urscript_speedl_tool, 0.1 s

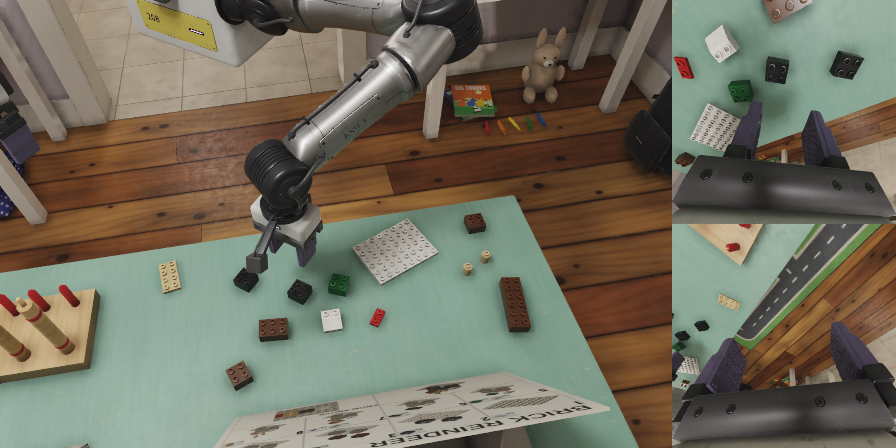R -521 511 590, 0 100 0, -85 0 52, 94. L -104 694 508, 0 100 0, -86 0 51, 46. Base. Camera 805, -4 78 62, 100 5 0

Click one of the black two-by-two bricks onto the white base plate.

speedl(in_tool([0.000, 0.000, 0.000, 0.00, 0.00, 0.00]), a=5) # right
rq_move(0) # right
speedl(in_tool([0.051, -0.035, 0.182, 0.00, 0.00, 0.00]), a=5) # left
rq_move(131) # left
set_base([0.000, 0.000, 0.00])
